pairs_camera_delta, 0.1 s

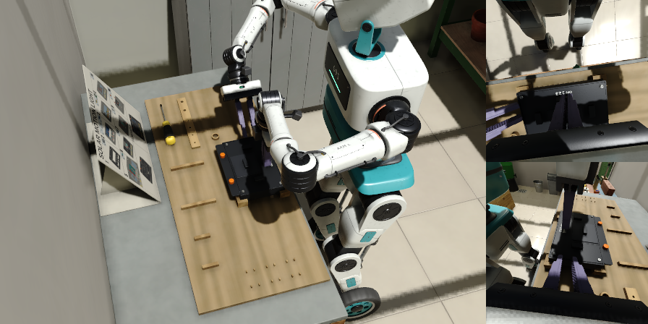R 22 -96 1896, 19 98 5, -96 20 -18, 23. L 75 -3 1813, 0 65 76, 27 73 -62, 5. Base. Camera 2312, 0 -65 -76

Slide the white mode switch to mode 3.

R: position x=+2 y=+5 z=+1 | L: position x=-2 y=-4 z=+3 rotation rx=+0.1 ry=-0.1 rz=+0.1 grip=-5 | base forward=+0 left=+0 turn_left=+0.0
